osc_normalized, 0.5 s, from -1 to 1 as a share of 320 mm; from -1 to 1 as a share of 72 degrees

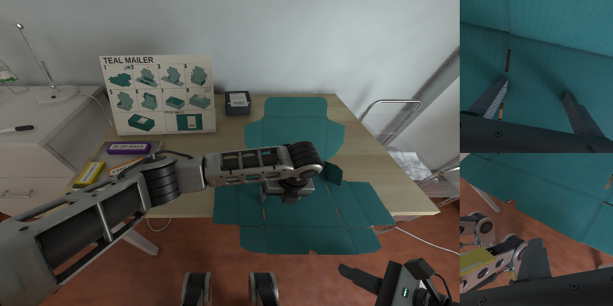R 168 -279 731, 51 49 -71, 69 -72 0, 0. L 347 -146 756, 10 0 -99, -3 -100 0, 83. Base. Head 0 48. Camera 117 1 1215, 67 0 -74, 0 -100 0

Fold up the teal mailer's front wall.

[0.072, 0.011, 0.019, -0.004, -0.002, -0.002, 1.00, 0.000, 0.000, 0.000, 0.000, 0.000, 0.000, -0.53, 0.000, 0.000, 0.000, 0.000, 0.000]
